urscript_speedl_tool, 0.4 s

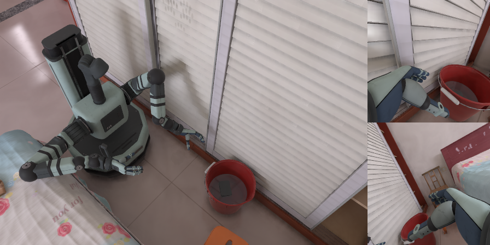R -232 1286 673, 88 17 45, 48 -15 -86, 81, tips 13 -10 103, 18 89 104, 3 90 105, -11 90 102. L 62 1455 866, 40 63 -67, -86 1 -51, 81, tips 12 9 104, 18 -88 105, 3 -87 105, -10 -87 102. Camera 1828, 0 82 57, 100 0 0

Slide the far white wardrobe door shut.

speedl(in_tool([0.000, 0.000, 0.000, 0.00, 0.00, 0.00]), a=5) # right
rq_move(0) # right
set_thumb([0.000, 0.000, 0.000]) # right
set_index([0.000, 0.000, 0.000]) # right
set_middle([0.000, 0.000, 0.000]) # right
set_ring([0.000, 0.000, 0.000]) # right
speedl(in_tool([-0.083, -0.063, -0.129, 0.48, 0.03, -0.41]), a=5) # left
rq_move(0) # left
set_thumb([0.000, 0.004, -0.001]) # left
set_index([-0.001, -0.003, -0.002]) # left
set_middle([0.000, -0.003, 0.000]) # left
set_ring([0.000, -0.004, -0.001]) # left
